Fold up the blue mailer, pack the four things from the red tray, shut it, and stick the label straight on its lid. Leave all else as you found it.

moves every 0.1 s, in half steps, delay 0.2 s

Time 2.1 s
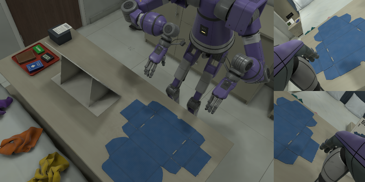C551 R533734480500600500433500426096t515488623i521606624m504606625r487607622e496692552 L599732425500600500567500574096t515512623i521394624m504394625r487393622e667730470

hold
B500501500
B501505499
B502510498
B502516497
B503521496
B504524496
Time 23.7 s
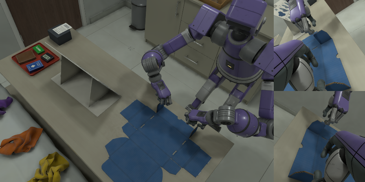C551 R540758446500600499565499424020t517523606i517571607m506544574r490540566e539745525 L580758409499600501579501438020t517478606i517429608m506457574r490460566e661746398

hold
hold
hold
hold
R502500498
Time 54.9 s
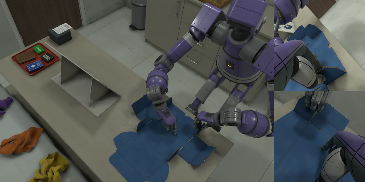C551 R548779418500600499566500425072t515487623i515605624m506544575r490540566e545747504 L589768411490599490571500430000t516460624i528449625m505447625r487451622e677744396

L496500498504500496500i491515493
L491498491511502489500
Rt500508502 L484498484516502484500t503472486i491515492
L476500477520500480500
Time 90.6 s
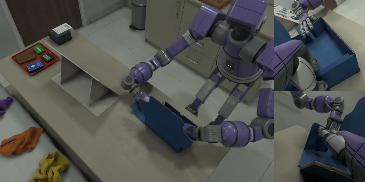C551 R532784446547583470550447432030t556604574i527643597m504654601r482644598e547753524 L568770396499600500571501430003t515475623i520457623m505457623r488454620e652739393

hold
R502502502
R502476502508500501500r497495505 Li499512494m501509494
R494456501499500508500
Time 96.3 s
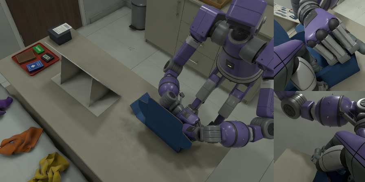C551 R586770408550580467547443432000t535566601i521542564m506541563r490537559e561760508 L568772396499600500571500429005t514477623i521457623m504457623r488455620e652739393

Rt498499501 L503514494m501506497
Rr500501500 Lt501491499m501504498
hold
Rt499500500m501498501 Li499503499
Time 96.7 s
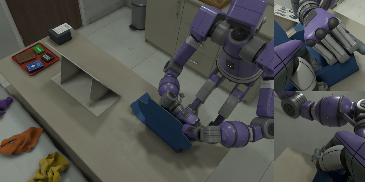C551 R586771408550580466547443433000t534565602i521542564m505541563r490538559e561761508 L568772396499600500571500429005t514477623i521457623m504457623r488455620e652740393

hold
R500524498i500499500m501497501 Lt501494499i499502499m501503498
R500484500 Lt500499500i500501500m500501500
R491448507t499500499 Lt500501500i500499500m500499500r500499500
R469432527 Lt500501500i501498501m500498500r500498500
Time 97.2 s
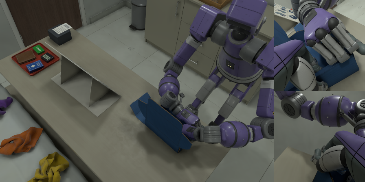C551 R586770408550580468547444432000t534565602i521542564m506540564r490538559e560760508 L568772396499600500571501429005t514477623i520457623m504457623r488455620e652740393

R446446548t500500499m499501500 Lt500502500i501498501m500498500r500497500
R437462555m499502500 Lt500502500i501498501m499497500r500497500
R434464553500498500500 Lt500505500i501489502m499490501r500492500
R432470549500498504500t500501500m500501500 Lt501508500i501480501m499482501r500481502
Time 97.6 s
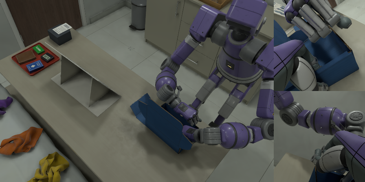C551 R578759414551580469546444431000t534565602i521542564m505539564r490538559e553757513 L569773396500600500571500430010t514479624i522454624m504454624r488452620e653740394

R430474547499498506500 Lt501512501i500474501m500479502r500477501
R425480544499500508500 L502502504496500498500t501514501i499475499m501480501r500477501
R423486540499500510500 L503504506494498495500t500516500i499477499m501481501r500479500
R423488540499498512500 L503504508495498493500t500513500i499483499m501480500r500485500
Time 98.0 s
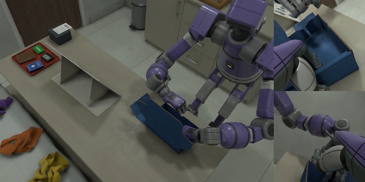C551 R563753425548582469549445432000t534565602i521542564m505540564r490538559e547752520 L569774396500600500571500430042t515490624i522432626m503434625r488431622e653740394

R421486539499498512500 L503506508495498493500t500506500r500489500
R421486539501500512500 L503504508494500495500t501500500
R421488539501500512500 L503504508494500495500t500496500
R421486537499498512500 L503506506494498495500t500496500
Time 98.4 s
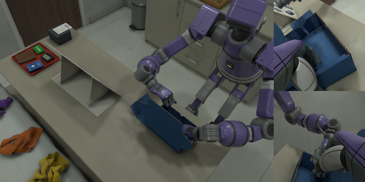C551 R546750433541585468554448433000t534565602i521542564m505540564r490538559e540747524 L570774397504600496572494431077t515504625i521412625m504412625r488412622e653740394

R423488538499498512500 L503506508497498494500t500496500
R421486539499500512500 L503506508497498494500t500496500
R432488535499500512500 L501506506496500496500
R460494520 L502510504496500498500t500498500
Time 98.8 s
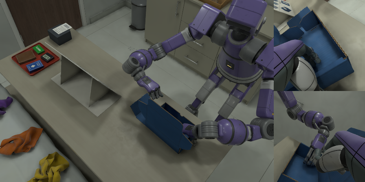C551 R527746442533588467559453434000t534565602i521542564m505540564r490538559e535740526 L570776399509599492572488432072t515498625i521411625m504411625r488410622e652740394

L502516502
L502518500
L502522498
L502522498m500498501
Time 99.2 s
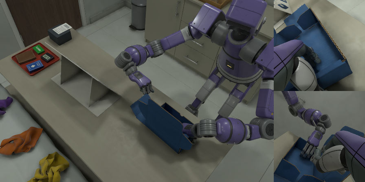C551 R521746445531589466560454434000t534565602i521542564m505540564r490538559e534738527 L570777399509599491572487432069t515496625i521412625m504412625r488410622e652740394

Li500498501
Li500497501m499496501
hold
Ri500499501
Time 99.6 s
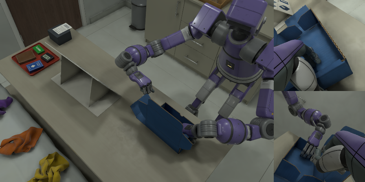C551 R522746445530589466560455434000t534565602i521542564m505540564r490538559e534738527 L570777400508599492572489432068t515496625i521413625m504413625r488410622e652741394

Rt499492507i499494516m500498507r500499502 Li500496501m499495501
Rt495469521i500504545m500504531r500495517
Rt487442523i502538559m499527553r499515551 Li500495500
Rt483439512i502568543m499559550r498549560
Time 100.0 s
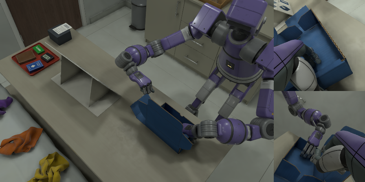C551 R522746445530589466560455434000t534554612i520535582m505538575r490535564e534738527 L570777399507599492572489432069t515496625i521413626m504411626r488410622e653741394

Rt487455500i500555515m499555528r498567540 Li500494499m500496500
Rt492476496i499528498m500534507r499554511
Ri499510497m500518500 Lm500496500
Rr500511498
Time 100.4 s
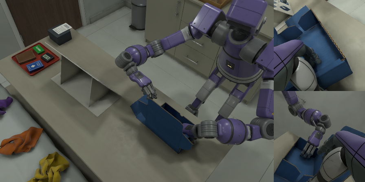C551 R522746445530589466560455434092t517492624i521600626m504597626r488596623e534738527 L570777399507599492572489432070t515496625i521412626m504411625r488410622e653741394

Rt499499500 Li500494500
Rm500501500
hold
Li500493499
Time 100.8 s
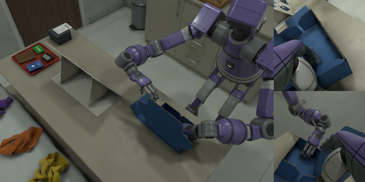C551 R522746445530589466560455434096t515488623i521606624m504606625r488607621e534738526 L570777399507599492572489432070t515496625i521412626m504410625r488410622e653741394

R490508503
R472524515498498498500
R457540525496498496500
R458554530489500489500 Lm501498502
R471550523487500489500 Li499493500
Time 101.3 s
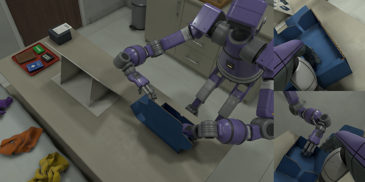C551 R516751449533587464560451436096t515488623i521606624m504606626r488607621e534738527 L570777399507599492572489432070t515496625i521412625m504410625r488410622e653741394

R485532512493500493500
Li499493500
hold
hold
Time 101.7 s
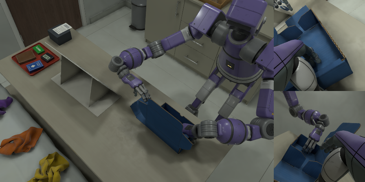C551 R513757451537584460557445439096t515488623i521606624m504606626r488607621e535740527 L570777399507599492572489432070t515496625i521411626m504410625r488410622e653741394

R500526498 Li499492499m500498501
R503550494
R512556485
R521544474
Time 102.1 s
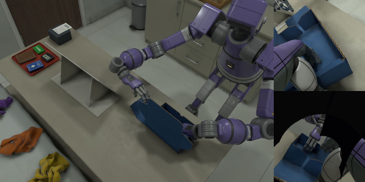C551 R514763450537584460557445439096t515488623i521606624m504606626r488607621e536741526 L570777399507599492572489432070t515496625i521411626m504410625r488410622e653741394

R537538460
R546534451e517522488
R539522458
R525508471
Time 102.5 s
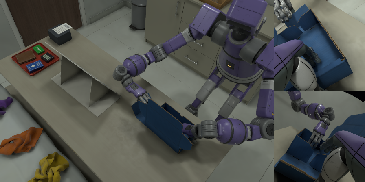C551 R521770443537584460557446438096t515488623i521606624m504606626r488607621e540746523 L570777399507599492572489432071t515496625i521410625m504410625r488410622e653741394

R514488483
R507472491
R509460489498500498500
R512454485496500496500t500504501
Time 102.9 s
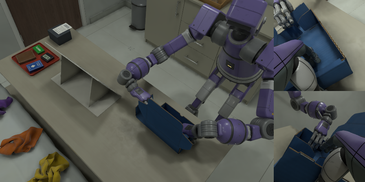C551 R525768439537584460557446438096t515485622i521606624m504606626r488607621e540746523 L570777399507599492572489432071t515496625i521410625m504411625r488410622e653741394

R516454480493500493500t500505502 Li500494500
R516460480491500493500t500507502 Li500495500
R503494494498500498500 Lm500498502
R485532512506500503500t500508503 Li500495499
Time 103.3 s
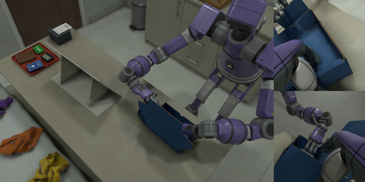C551 R529758436540581457555441441096t515484622i521606624m504606626r488607621e540746522 L570777399507599492572489432071t515496625i521409626m504410625r488410622e653741394

R480554518506500505500t500507503
R485558512504500504500t500507502 Li500496499
R498546500
R509526489t500505502 Li501500500
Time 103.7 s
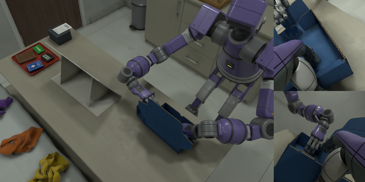C551 R525767439537584460557445439096t515488623i521606624m504606626r488607621e540747523 L570777400507599492572489432072t515496625i521407625m504412625r488410622e653741394

R514496485496500496500
R514472485491498491500t501505502 Li500501501m499496502
R512460485484498484500 Li500502501
R512460485478500479500 Lm499495502
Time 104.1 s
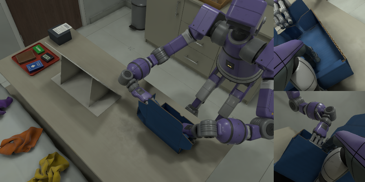C551 R527766437539582458556443440096t514487623i521606624m504606626r488607621e541748522 L570777400507599492572489432071t515496625i521407625m504412625r488410622e653741394

R511466487475500475500 Li501503500m499495501
R509470489473500473500t501503501 Li501504500m499494501
R509476489471500473500t501502500 Li501505500
R509482489471500475500t501501500
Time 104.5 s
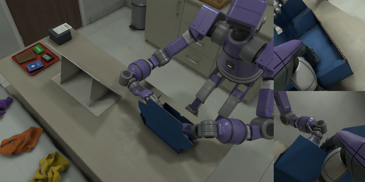C551 R530758434552566445545424452096t515490624i521606624m504606626r488607621e544750519 L570777400507599492572490432072t515496625i521407625m504412625r488410622e653741394

R507488491473500475500 Li501506501
R507494493475500475500 Li501507501m499493501
R505498494484500484500t500503501
Li500508501
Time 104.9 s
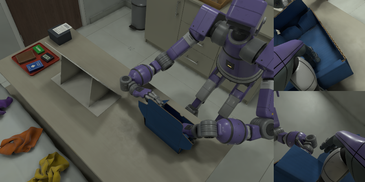C551 R532754432562543434529410469096t515488623i521606624m504606626r488607621e549753514 L570777400507599492572490432071t515496625i521407625m504412625r488410622e653741394

Lm499492501
Li500509501
Li501510501
Lm499491501
Li501511501
hold
Li500512500
hold
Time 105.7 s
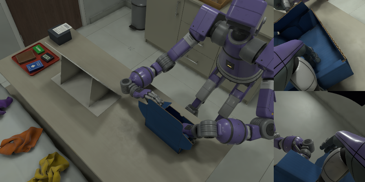C551 R532753432563539433527408471096t515488623i521606624m504606626r488607621e549754513 L570777400507599492573490432071t515496625i521408625m504411625r488410622e653741394

Li500511500
hold
Ri500497501m500495501r499496501 Li500502501m500493502
Ri501492502m500492501r499492502 Li500500501
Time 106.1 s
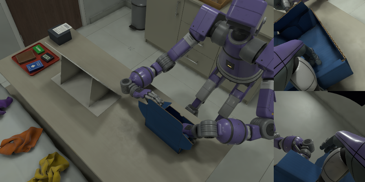C551 R533753432563539433527408471096t515488623i521606624m504606626r488607621e549754513 L570777400507599492572489432067t515496625i521417625m504410625r488410622e653741394

Ri502492502m499492501r497492502 Li500499500
Ri503492502m498494501r497492502 Li500498500
Ri503492501m498495501r497492501 Li500497500
Ri501492501m499495501r498492501 Li500496500m500494502
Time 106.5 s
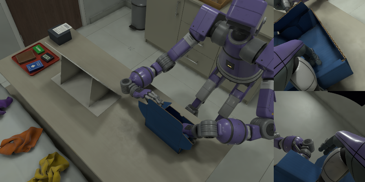C551 R533753432563539433527408471094t515488623i523597626m503597627r485598623e549754513 L570777399507599492572489432068t515496625i521417626m504409625r488410622e653741394

Ri500492501m500495501r499492501 Li500495500
Rm500495501r500492500 Li500494500
Ri500494501m500495501r501492500 Li500493500m500495502
Ri500494501m500494501r501492500 Li500492499
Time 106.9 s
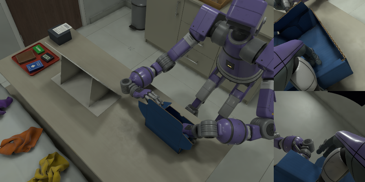C551 R533753432563539433527408471086t515488623i524587628m502591628r483588625e549754513 L570777399507599492572489432069t515496625i521416626m504409625r488410622e653741394

Ri499494500m500494500r501493500 Li500491499
Ri499493500m500494500r501493500 Lm500496502
Ri499493500m500494500r501493500
Rm500495500r501494500 Li500501500
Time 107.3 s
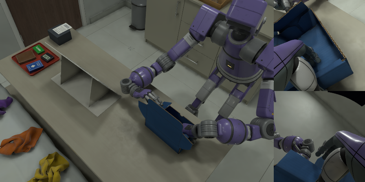C551 R532753432563539433527408471078t515488623i523579628m502584629r485578624e549754513 L570777399507599492572489432072t515496625i521408625m504410625r488410622e653741394

R498502498i500494500m500495500r501494499 Li500503501m500496502
R498504500i500494500m501495500r501494499 Li500503501
Ri499494500m501495500r500494499 Li500503500
Ri499493499m501495500r500495500
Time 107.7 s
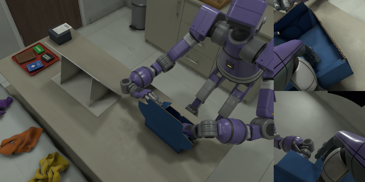C551 R532754432563539433527408471070t515489623i523571628m503577629r486570624e549754513 L570777399507599492572490432072t515496625i521408625m504410625r488410622e653741394

R500502496504500504500i499492499m500494500r500495500 Li500503500
R505502492509500509500i499493498m500494499r501495500e492496513 Li500502500
R507502489517500514500i500494499m500494499r501494499
R510506487522500519500i500494499m500494499r501494499
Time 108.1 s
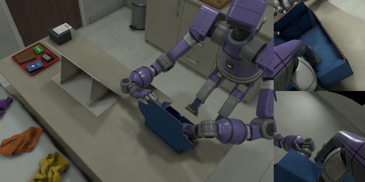C551 R533754432561543434530410469062t515489623i522562627m503570629r486563624e549753515 L570777400507599492572490432071t515496625i521411625m504410625r488410622e653741394

R512508485526500523500m500495499r501494498
R512510485526502523500i499495499m500495499r501495499
R510514485527502525500i499495498m500495499 Li500499501
R510516485527500525500i499495498m501495499
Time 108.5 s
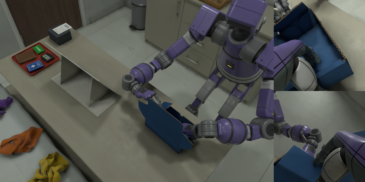C551 R535757429551566445545425451054t515490624i521556626m503562627r488555622e546752518 L570777400507599492572490432070t515496625i521412625m504410625r488410622e653741394

R510518485527500525500i500496498m501495499 Li500499500
R510520485527500525500m501495499 Lm500497501
R510520487527500525500i500499500m500496499
R510522487528500523500m500497499
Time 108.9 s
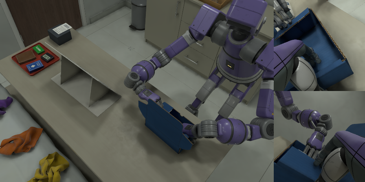C551 R537760427538583459556444440049t516490624i521552624m504557626r488555622e543748518 L570777399507599492572490432070t515496625i521411626m504410625r488410622e653741394

R510524487527500525500i500502501m499496499
R509526489527500525500i500503501 Li500499500
R507526491527500525500
R505524491526500523500m500502501
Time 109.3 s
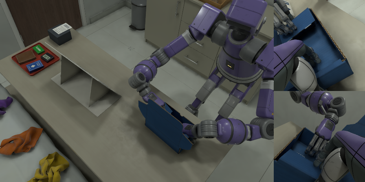C551 R538766426521595477565469430047t516490624i521553625m503552625r488555622e540745515 L570777399507599492572489432071t515496625i521411625m504410625r488410622e653741394

R503516494517500514500m501504501 Lm500498502
R502506496506500505500m501505501 Li500498500
Rm501505501
hold
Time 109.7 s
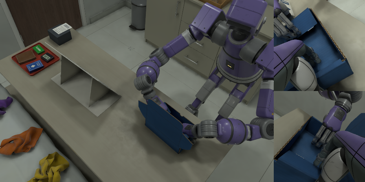C551 R539769425510599489567485427051t515489623i521554625m504555625r488555622e539742512 L570777400507599492572489432070t515496625i521411625m504410625r488410622e653741394

hold
Rm499496499
Rt500504501r500497500
R498504498r500496500
R498504500t500517504i500494498m501497499 Lm500498502
